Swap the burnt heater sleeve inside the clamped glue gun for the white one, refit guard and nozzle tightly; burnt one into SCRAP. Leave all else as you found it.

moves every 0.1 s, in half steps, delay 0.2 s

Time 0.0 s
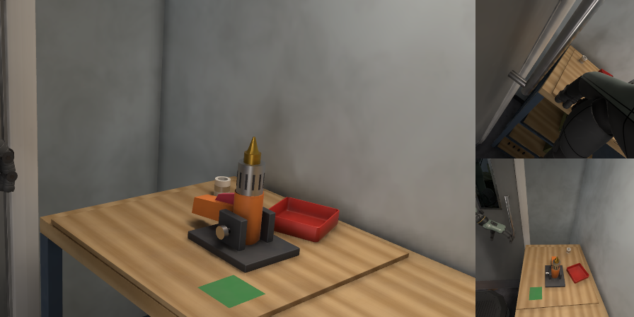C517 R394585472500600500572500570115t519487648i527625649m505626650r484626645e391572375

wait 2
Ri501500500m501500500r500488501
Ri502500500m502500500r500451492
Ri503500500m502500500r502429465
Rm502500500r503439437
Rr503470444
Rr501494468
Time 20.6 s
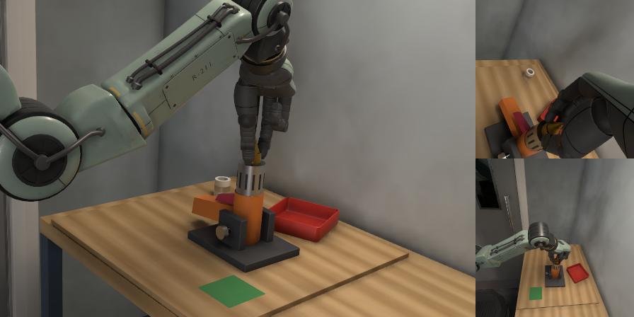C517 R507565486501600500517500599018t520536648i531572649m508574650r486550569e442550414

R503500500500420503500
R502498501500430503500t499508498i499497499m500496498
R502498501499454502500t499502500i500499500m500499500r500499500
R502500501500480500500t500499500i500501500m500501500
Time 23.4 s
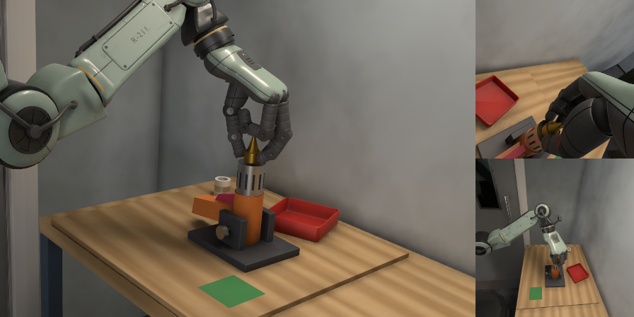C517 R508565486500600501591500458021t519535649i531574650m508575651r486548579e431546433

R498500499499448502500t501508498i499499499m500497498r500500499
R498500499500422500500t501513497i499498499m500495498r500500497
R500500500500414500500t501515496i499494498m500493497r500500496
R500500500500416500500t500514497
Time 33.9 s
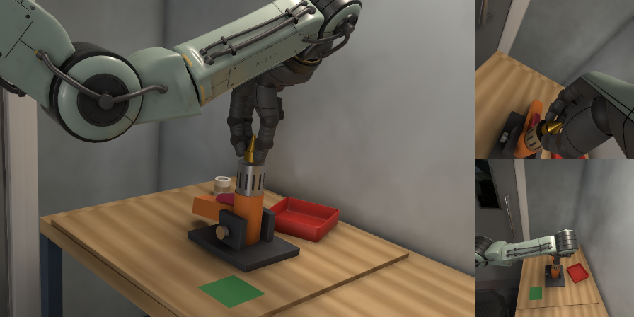C517 R508565486500600500446500584019t521537649i531574650m508575650r486552567e458533420

R500500500t500499500i500501500m500501500
Rt500497500i500502500m500503500
R500500500500506500500i500503500
R500500500500534500500m500501500
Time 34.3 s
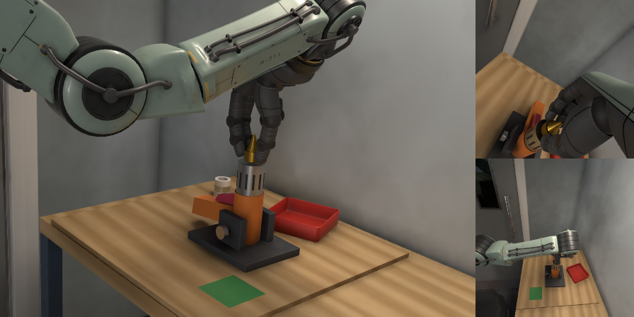C517 R508565486500600500444500583022t521535649i531576650m508577650r486551568e459532420

R500500500500562500500t499500500r500500501
R498500499500578500500r500498506
R497500500500582500500r500499506
R497500500500584500500r500499507
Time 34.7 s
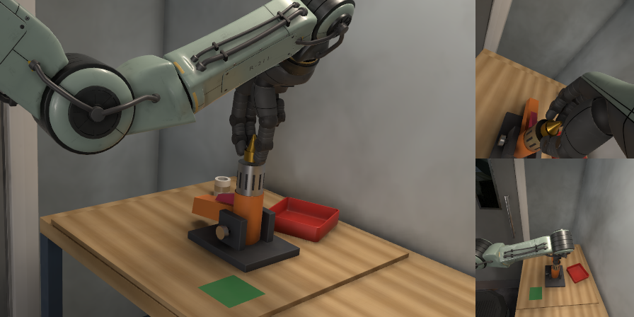C517 R508565486500600500466500594027t521532649i531578650m508579650r486551568e455539418

R499502502500584500500m500501500r500499506
R500502500498582499500r500499505
R500500500498580499500
R499500502498580499500
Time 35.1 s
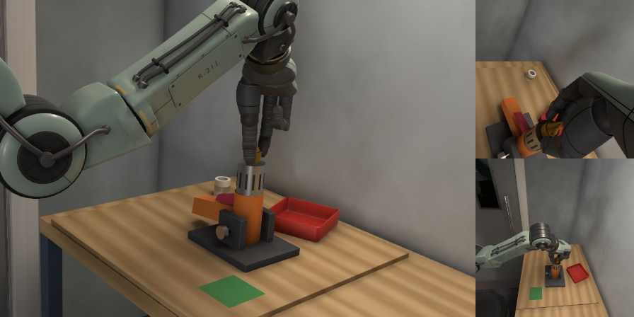C517 R508565486499600500529500596027t520533649i531579650m508578650r486549576e442550414

R499500502498582499500r500500501
R499500502498582499500
R499502502498582499500
R499502502498584499500
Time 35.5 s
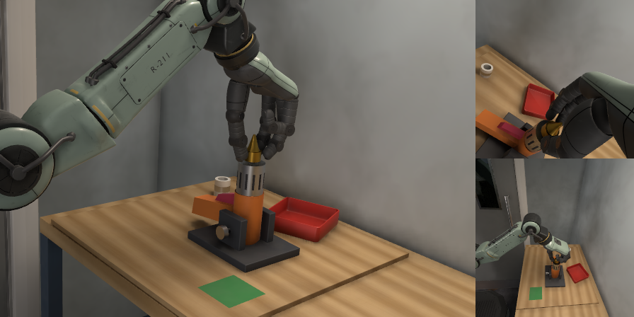C517 R508565486499600501579500561027t520533649i531579650m508579650r486549579e433554416

R499500502497584500500t500502500i500498500m500499500
R499500502496584499500t500505500i500495500m500496500
R502500501496586499500t500506500i500494500m500495500
R502500501497570500500t500502500i500494500m500495500
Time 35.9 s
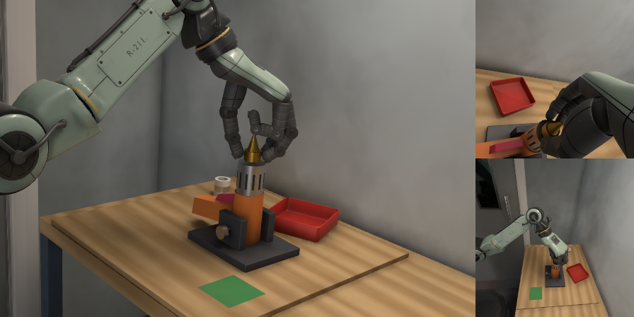C517 R507565486499600502600500502027t520533649i531578650m508579650r486549580e430552424

R500498500497534500500t500500499i500499500m500495500
R500500500497492500500t501506498i499498499m500499499
R500500500499448502500t502511497i499496498m499497498r500500498
R498500499500422500500t502514497i499494498m499497498r500500496
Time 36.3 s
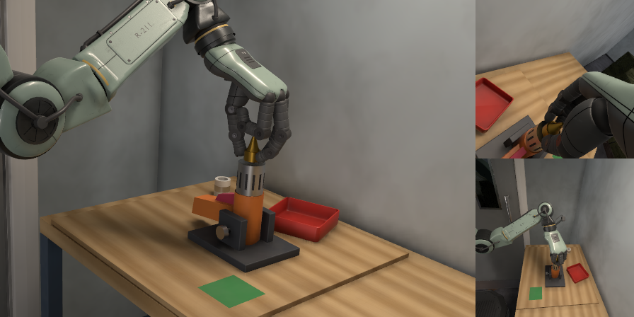C517 R508565486500600500590500457021t519534649i531573651m509575650r486549580e431546433

R498500499500414500500t501513497
R501500498500414500500t500513497m500495498r500500496
R503500500502416501500t499513497i499493498m500494498r500500497
R503500500502418501500r500500497
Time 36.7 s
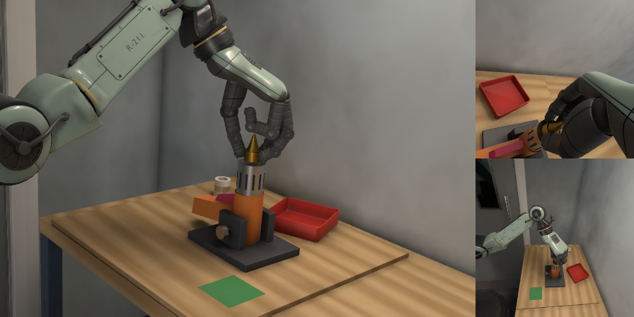C517 R507565486500600499600500504018t521537649i531573650m507575650r486549576e429552425

R503500500502418501500r500501497
R503500500502418501500t499514496r500501497
R503500500502418501500
R503500500502416501500i498495498r500501497
